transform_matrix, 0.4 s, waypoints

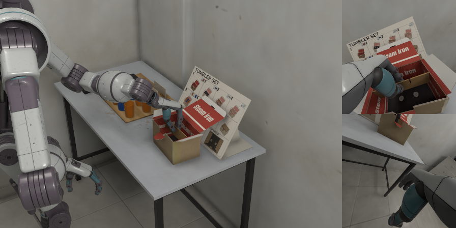R 170 -189 685, 0 1 -100, 91 -42 0, 97, tips 22 -1 153, 30 117 154, 6 117 154. L 623 -138 845, 11 -19 -98, -98 -21 -6, 0, tips 21 -47 153, 34 -64 155, 9 -67 154. Base. Camera -42 -1665 1926, 33 79 -52, 92 -40 -1
right matrix: 0.424 0.906 0.001 0.170 0.906 -0.424 0.007 -0.189 0.007 -0.002 -1.000 0.685; gripper: 0.097; thumb: 0.022 -0.001 0.153; index: 0.030 0.117 0.154; middle: 0.006 0.117 0.154
left matrix: 0.192 -0.976 0.105 0.623 -0.960 -0.209 -0.188 -0.138 0.206 -0.065 -0.976 0.845; gripper: 0.000; thumb: 0.021 -0.047 0.153; index: 0.034 -0.064 0.155; middle: 0.009 -0.067 0.154
base: 0.000 0.000 0.000

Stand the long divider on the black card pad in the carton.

right matrix: 0.424 0.906 0.002 0.171 0.906 -0.424 0.007 -0.190 0.007 -0.001 -1.000 0.685; gripper: 0.098; index: 0.030 0.116 0.155
left matrix: 0.178 -0.979 0.103 0.623 -0.961 -0.196 -0.196 -0.138 0.212 -0.063 -0.975 0.797; thumb: 0.023 -0.060 0.149; index: 0.032 -0.057 0.152; middle: 0.008 -0.061 0.151
